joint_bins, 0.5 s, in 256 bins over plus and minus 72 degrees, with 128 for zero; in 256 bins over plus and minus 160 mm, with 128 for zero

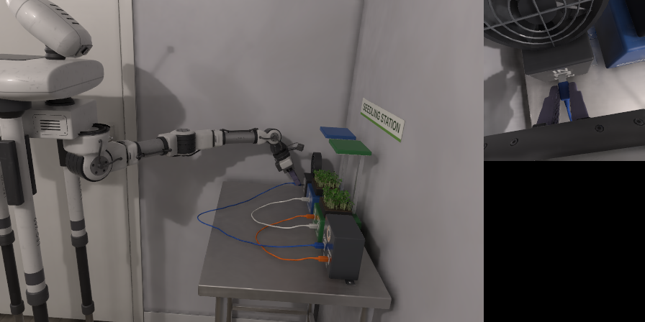R joints -51 90 88 39 -99 -60 19, 956 360 53, 54 -4 -84, -6 -100 1, 16. Torso joints 608. Camera 657 -1082 612, 4 95 -32, 100 -2 5

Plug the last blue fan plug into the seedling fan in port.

119 129 129 144 131 129 121 60 128
